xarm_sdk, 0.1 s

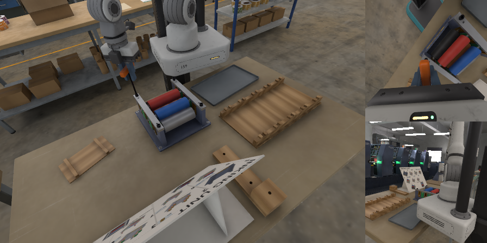R 277 -284 193, -1 1 -100, 59 81 0, 17. Base. Camera 893 -272 552, -66 17 -73, 35 93 -9
arm.set_servo_cartesian([276.8, -284.4, 193.2, 179.9, -0.6, 144.1])
arm.set_gripper_position(132)
base.move(0.0, 0.0, 0.0)

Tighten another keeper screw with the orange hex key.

arm.set_servo_cartesian([276.8, -284.3, 194.0, 180.2, -0.2, 144.0])
arm.set_gripper_position(0)
base.move(-0.1, 0.0, 0.0)
